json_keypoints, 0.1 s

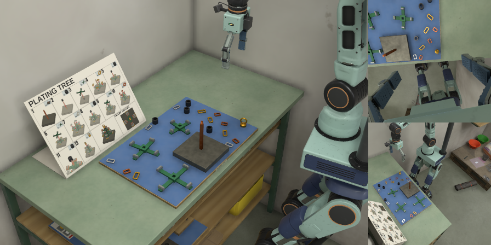R 430 -46 321, 0 0 -100, 0 -100 0, 138. Base. Camera -79 1316 1156, 36 -70 -61, -89 -46 0
{"arm": {"points": [430.0, -45.8, 440.8, 430.1, 33.4, 321.0, 430.1, -124.6, 320.7]}, "base": [0.0, 0.0, 0.000]}

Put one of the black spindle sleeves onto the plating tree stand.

{"arm": {"points": [430.2, -44.6, 440.8, 430.3, 34.4, 320.9, 430.2, -123.6, 320.8]}, "base": [1.9, 14.0, -0.012]}
